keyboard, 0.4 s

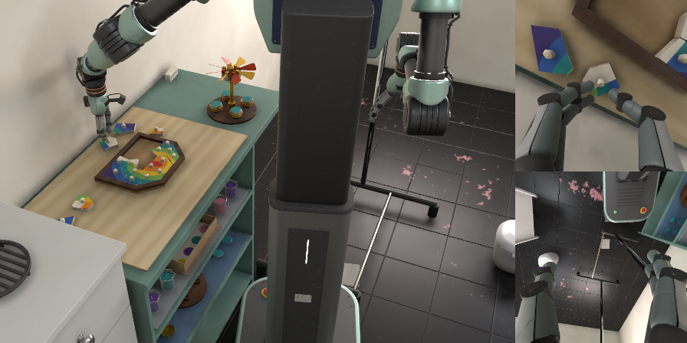R 423 986 1473, 0 100 0, -100 0 10, 126, tips 0 -75 146, 12 74 147, -12 74 147. L -474 1094 1536, 0 100 0, 9 0 -100, 20, tips 0 19 146, 12 -18 147, -12 -17 147. Base. Camera 1955, 1 63 78, 100 -1 0

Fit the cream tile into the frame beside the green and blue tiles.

L> f1
